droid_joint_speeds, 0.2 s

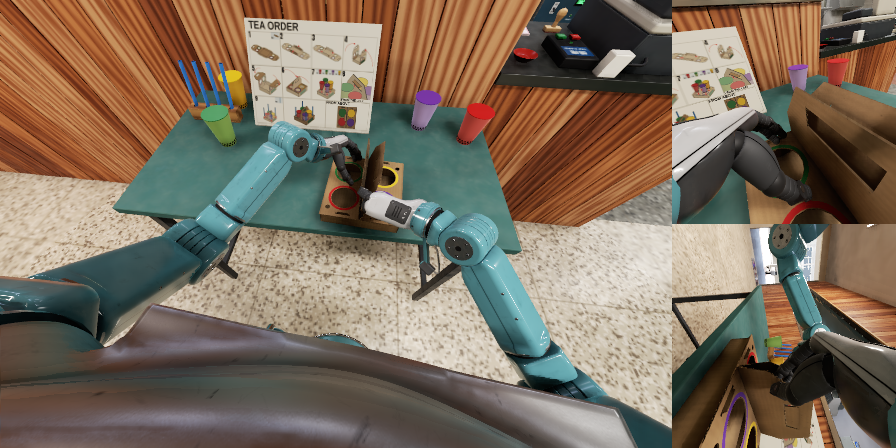R joints 19 21 -33 121 43 -45 -60, 467 -4 115, 70 29 -65, -5 93 37, 1, tips 15 36 124, 20 52 126, 3 53 125. L joints 42 14 -30 86 37 -60 36, 602 54 71, -1 -55 -83, -100 6 -3, 78, tips 15 0 124, 21 -93 125, 4 -93 125. Torso joints 274. Base. Camera 147 13 533, 50 10 -86, 20 -98 0

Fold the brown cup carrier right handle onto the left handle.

[-0.38, 0.17, 0.03, 0.42, -0.18, 0.01, 0.11, 0.80, 0.000, -0.035, 0.001, 0.003, 0.069, 0.000, 0.002, 0.063, 0.000, 0.01, 0.00, 0.00, 0.00, 0.01, -0.01, 0.00, 0.20, 0.000, 0.000, 0.000, 0.000, 0.000, 0.000, 0.000, 0.000, 0.000, 0.000, 0.000, 0.000, 0.00]
